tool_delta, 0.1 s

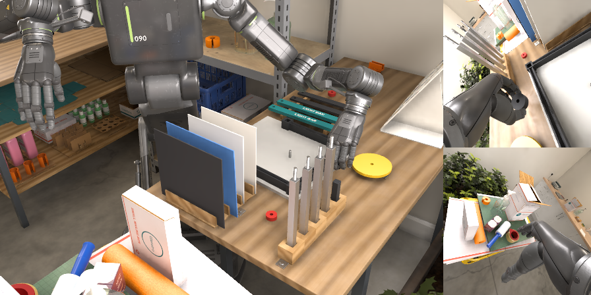R -377 468 866, 0 100 0, 6 0 -100, 96, tips 15 -12 123, 21 106 124, 4 106 125, -13 107 122, -28 104 102. L 277 747 1029, 1 100 0, 59 0 81, 31, tips 15 -23 124, 22 -69 126, 4 -68 125, -12 -63 122, -28 -65 109. Base. Camera 1629, -3 56 83, 100 5 0

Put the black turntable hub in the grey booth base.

R500500500t500500500i500500500m500500500r500500500l500500500 L558511500500502510485t501483496i499511497m500505499r500499500l500500500 B500500500
